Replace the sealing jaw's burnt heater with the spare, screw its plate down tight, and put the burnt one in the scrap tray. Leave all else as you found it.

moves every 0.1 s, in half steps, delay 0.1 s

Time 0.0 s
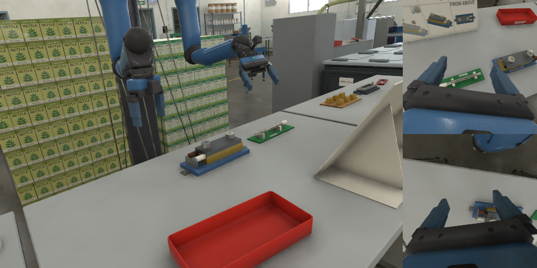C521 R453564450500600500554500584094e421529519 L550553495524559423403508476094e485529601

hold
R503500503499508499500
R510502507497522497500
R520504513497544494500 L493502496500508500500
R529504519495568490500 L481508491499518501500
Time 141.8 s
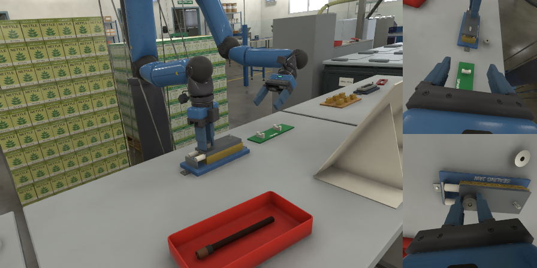C521 R495586442500600500558500581029e444529504 L549570488436558450438500578080e526523568

hold
R500498500498544501500
R500498500500590500500
R500498500500604500500
R499498498500604500500
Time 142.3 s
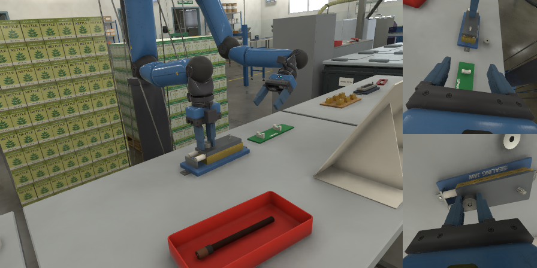C521 R495586442500600500587500549029e444529504 L549570488436558450438500578080e526523568

R499498498500604500500
R499498498500604500500
R499498498500604500500
R497498500500604500500
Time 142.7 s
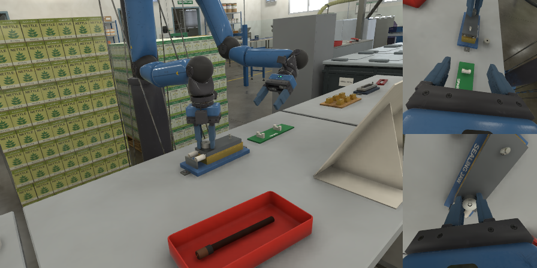C521 R495586442500600500596500472029e444529504 L549570488436558450438500578080e526523568

R497498500500604500500
R497498500500606500500
R497498500500604500500
R497498500500604500500
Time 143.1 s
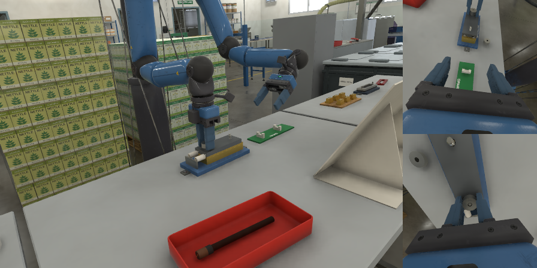C521 R495586442500600500548500412029e444529504 L549570488436558450438500578080e526523568

R497500500500606500500
R500500500500602500500
R500500500500578500500
R500500500500484500500
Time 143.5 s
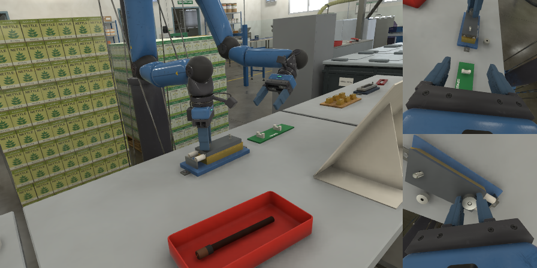C521 R494586442500600500476500403030e444529504 L549570488436559450438500578080e526523568

hold
hold
hold
hold
R500500500500520500500
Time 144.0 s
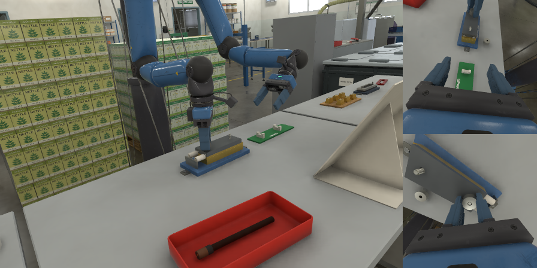C521 R494586442500600500489500401028e444529504 L549570488436558450438500578080e526523568

R500500500500540500500
R500500500500550500500
R500500500500552500500
R500500500500552500500
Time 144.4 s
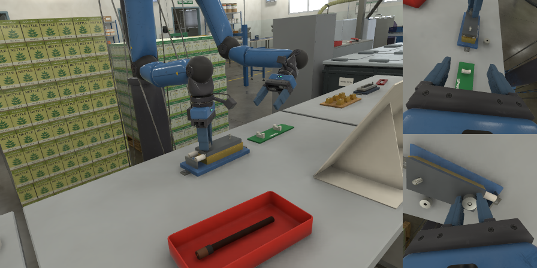C521 R494586442500600500467500406030e444529504 L549570488436558450438500578080e526523568

R500500500500546500516
R500500500500528500500
hold
hold
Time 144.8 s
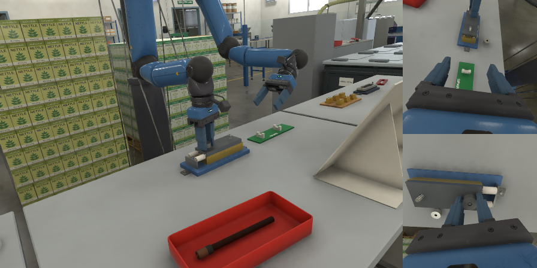C521 R494586442500600500439500420031e444529504 L549570488436558450438500578080e526523568

R500498500
hold
hold
hold
R500482500500500500503
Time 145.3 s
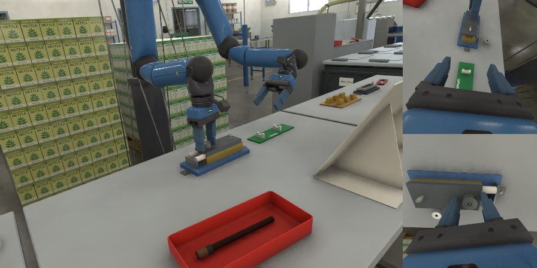C521 R494586442500600500438500421046e444529504 L549570488436558450438500578080e526523568

R501466502500494500500
R501466507500462500500
R502474514500428500500
R504484526500412500500
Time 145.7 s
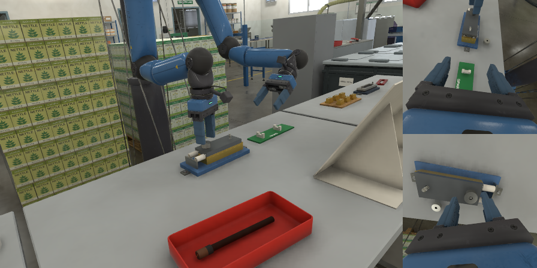C521 R495580443500600500456500410049e444529504 L549570488436558450438500578080e526523568

R507494536500406500500
R508500540500404500500
R508500540500404500500
R508500540502404499500
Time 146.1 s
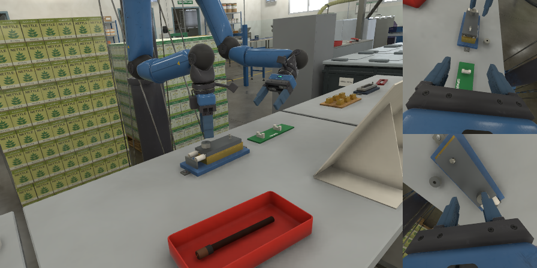C521 R496579451500600500526500403049e440528506 L549570488436558450438500578080e526523568

R508500540503404500500
R508500540501406502500
R508498540500406500500
R508500540502404499500
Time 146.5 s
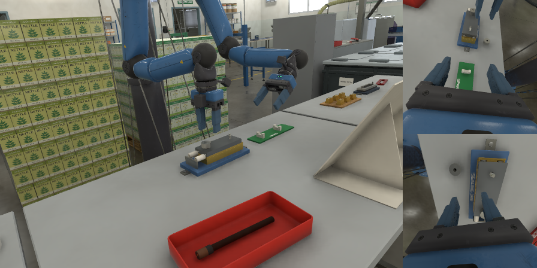C521 R498579460499600500584500445049e435527507 L549570488436558450438500578080e526523568

R508500540502404499500
R507500539502404499500
R507504536500404500500
R505510530500404500500
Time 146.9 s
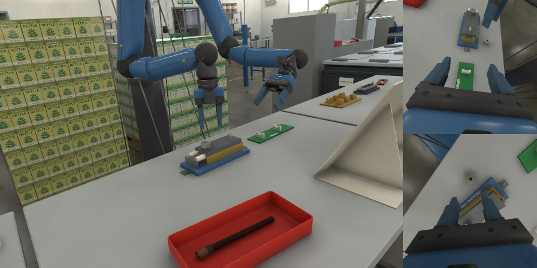C521 R500579469500600500599500516049e430526506 L549570488436558450438500578080e526523568

R505516525500406500500
R503522519500404500500
R503528513501404502500
R501532507501408502500
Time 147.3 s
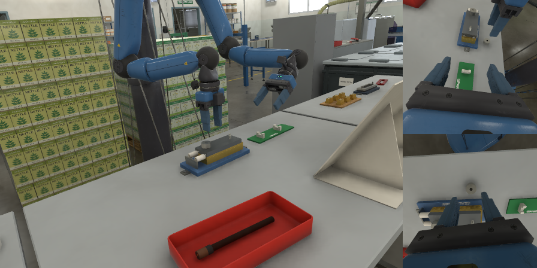C521 R501583473500600499562501578049e427526504 L549570488436558450438500578080e526523568

R500534503502412499500
R498528501502432499500
R500518500500456500500
R500508500500476500500
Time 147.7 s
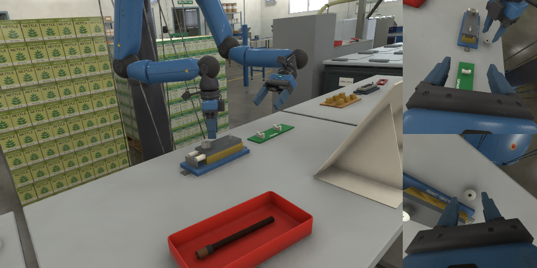C521 R501590474500600500510500600049e427526504 L549570488436559450438500578080e526523568

hold
hold
R500514500499500498495
R503530500
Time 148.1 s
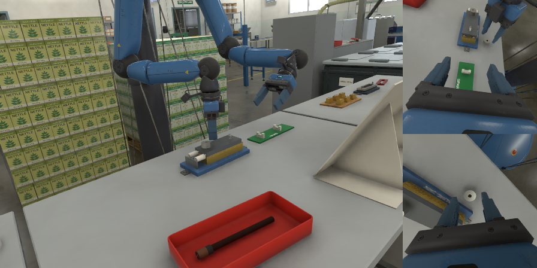C521 R501591474500600500503500600049e427526504 L549570488436558450438500578080e526523568

R503534500500498500500
R500532500
R500524500
R500514500
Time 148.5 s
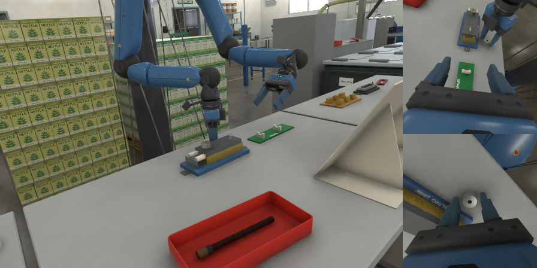C521 R501598474500600500502500600044e428526504 L549570488436559450438500578080e526523568

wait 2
R500498500500500500460
R500500500500500500460
R500500500500500500460
hold
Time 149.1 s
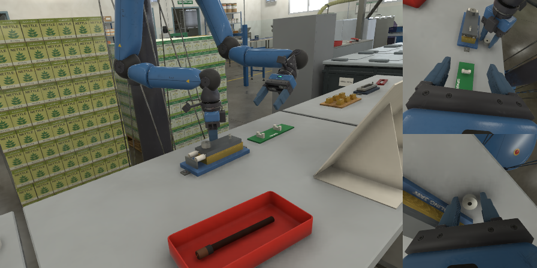C521 R501599474500600500502500600044e428526504 L549570488436558450438500578080e526523568

R500498500500500500460
hold
hold
R500500500
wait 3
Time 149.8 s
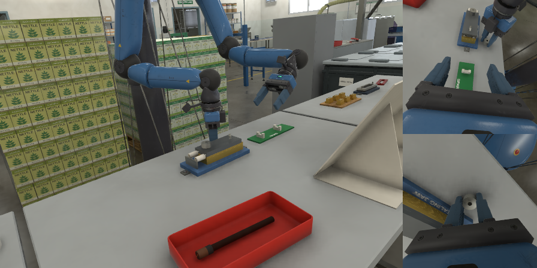C521 R501599474500600500502500600029e428526504 L549570488436558450438500578080e526523568

hold
R500482500500492500500
R500466500500478500500
R498454501500448500500
R500446500500416500500
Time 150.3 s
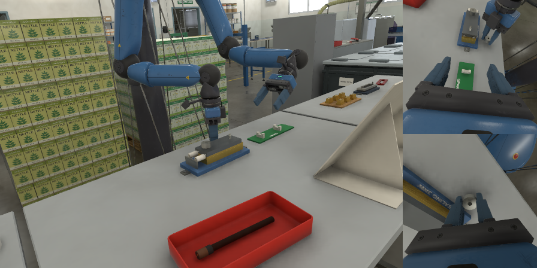C521 R501594474500600500488500599029e427526504 L549570488436558450438500578080e526523568

R500442500500402500500
R502444499498398501500
R508454491498396501500
R514464483500396500500
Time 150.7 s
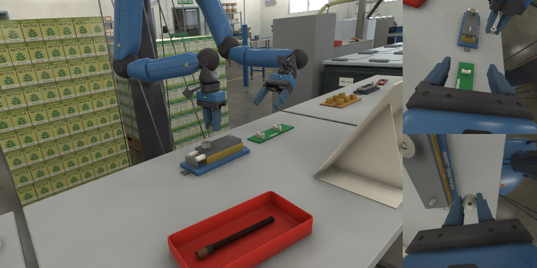C521 R501582474500600500424500565029e427526504 L549570488436558450438500578080e526523568

R522476471501396502500
R529488463500396500500
R535496457500396500500
R536500456498396501500
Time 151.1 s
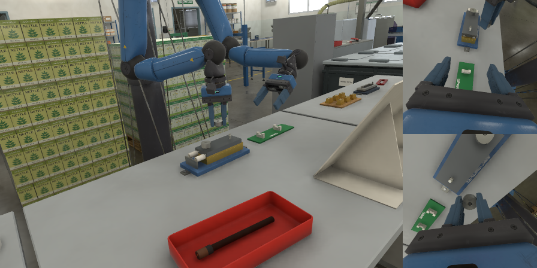C521 R507578467500600501400500491029e434528503 L549570488436559450438500578080e526523568

R533502459498402501500
R528504465499416498500
R519508476500446497500
R508512488500476500500
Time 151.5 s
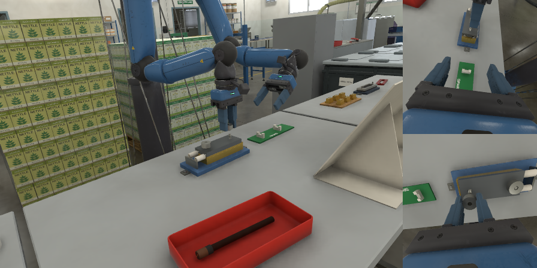C521 R514579458500600500428500431029e444530498 L549570488436559450438500578080e526523568

R502510496
R500502500
hold
hold
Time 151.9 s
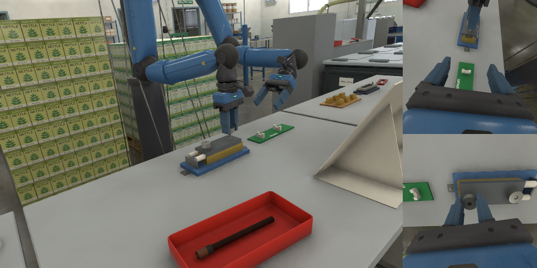C521 R514581457500600500432500427029e446530498 L549570488436559450438500578080e526523568

hold
R498502501
R498504501500498500500
R498506501
R498508501
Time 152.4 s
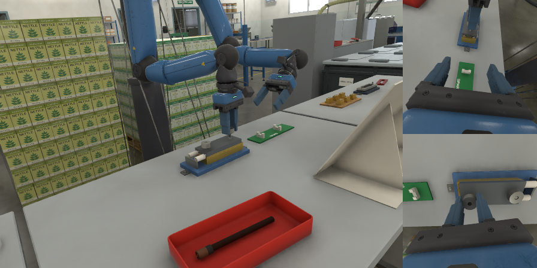C521 R514581458500600500433500426029e445530498 L549570488436558450438500578080e526523568

R500508500
R500506500
R500506500
R500508500
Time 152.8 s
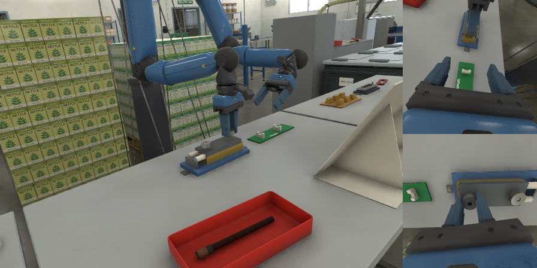C521 R514583458500600500433500426029e445530498 L549570488436558450438500578080e526523568

R500508500
R500506500
hold
hold
R500500500
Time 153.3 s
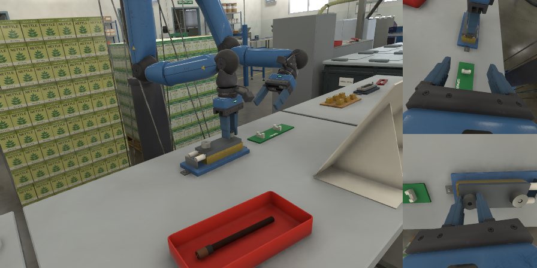C521 R514585458500600500433500426029e445530498 L549570488436558450438500578080e526523568

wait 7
R500500500500546500500
R500502500500594500500
R500502500499608498500
R500502500499610498500
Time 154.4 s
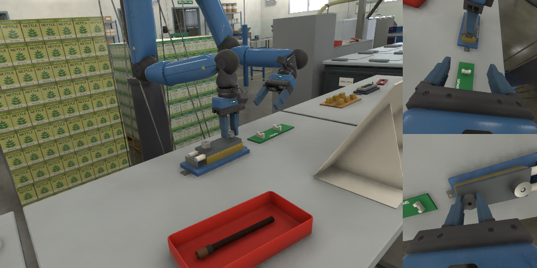C521 R514585458500600500411500454029e445530498 L549570488436558450438500578080e526523568

R500502500500610500500
R500502500500610500500
R500502500500610500500
R500502500500608500500
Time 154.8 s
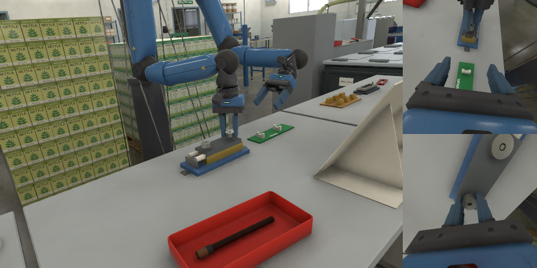C521 R514585458500600500406500535029e445530498 L549570488436558450438500578080e526523568

R500502500500608500500
R500502500500610500500
R500502500500610500500
R500502500500610500500
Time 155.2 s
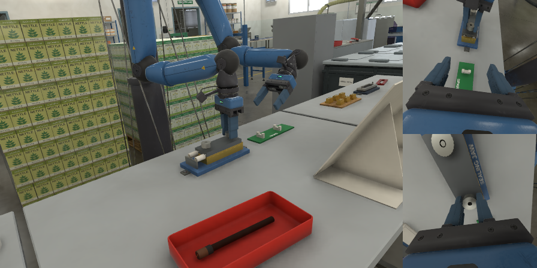C521 R514585458500600500463500593029e445530498 L549570488436558450438500578080e526523568

R500502500499610498500
R500502500499610498500
R500502500500610500500
R500502500500608500500
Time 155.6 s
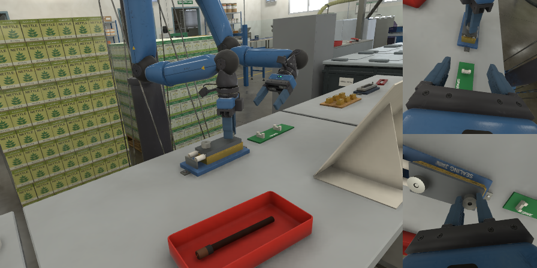C521 R514585458500600500544500590029e445530498 L549570488436559450438500578080e526523568

R500502500500608500500
R500502500500610500500
R500502500500610500500
R500502500500610500500
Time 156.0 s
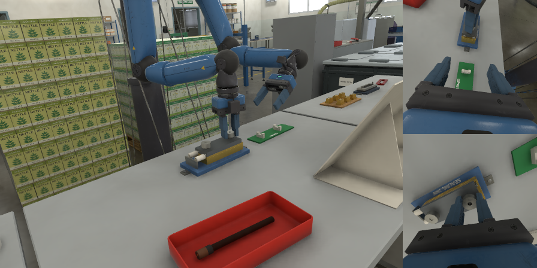C521 R514585457500600500596500528029e445530498 L549570488436558450438500578080e526523568

R500502500500608500500
R500502500500610500500
R500502500500610500500
R500502500500610500500
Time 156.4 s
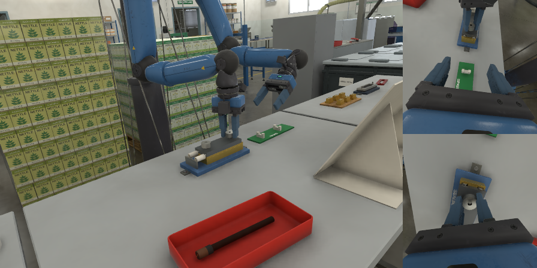C521 R514585457500600500585500447029e445530498 L549570488436558450438500578080e526523568

R500502500500610500500
R500502500500610500500
R500502500500608500500
R500502500500600500510
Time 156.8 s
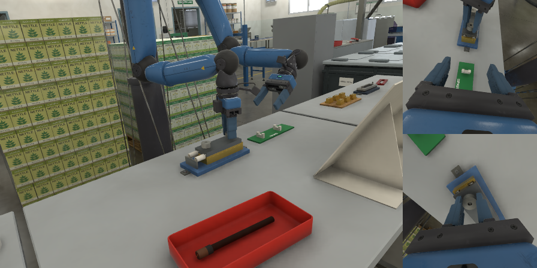C521 R514585458500600500517500402029e445530498 L549570488436558450438500578080e526523568

R500502500500564500500
hold
hold
hold
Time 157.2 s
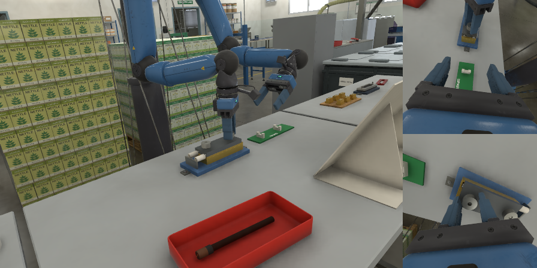C521 R514585458500600500469500405039e445530498 L549570488436558450438500578080e526523568

hold
R500498500500454500500
R500498500500408500500
R500498500500392500500
